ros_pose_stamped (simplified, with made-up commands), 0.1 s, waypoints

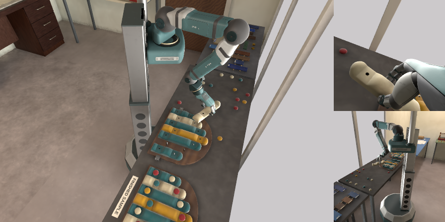R 303 -166 82, 15 9 -98, 62 -78 3, 40, tips 15 19 124, 21 74 125, 4 75 125. Base. Camera -8 -989 997, 6 67 -74, 100 -6 2
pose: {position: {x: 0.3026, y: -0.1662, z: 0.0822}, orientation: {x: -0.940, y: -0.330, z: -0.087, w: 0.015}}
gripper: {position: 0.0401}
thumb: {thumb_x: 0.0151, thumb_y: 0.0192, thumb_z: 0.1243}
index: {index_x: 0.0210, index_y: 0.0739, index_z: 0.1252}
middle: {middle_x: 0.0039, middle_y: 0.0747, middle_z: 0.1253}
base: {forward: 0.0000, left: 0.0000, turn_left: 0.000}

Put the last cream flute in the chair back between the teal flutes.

pose: {position: {x: 0.2693, y: -0.2204, z: 0.0815}, orientation: {x: -0.969, y: -0.234, z: -0.084, w: 0.004}}
gripper: {position: 0.0256}
thumb: {thumb_x: 0.0152, thumb_y: 0.0372, thumb_z: 0.1204}
index: {index_x: 0.0207, index_y: 0.0625, index_z: 0.1231}
middle: {middle_x: 0.0041, middle_y: 0.0680, middle_z: 0.1238}
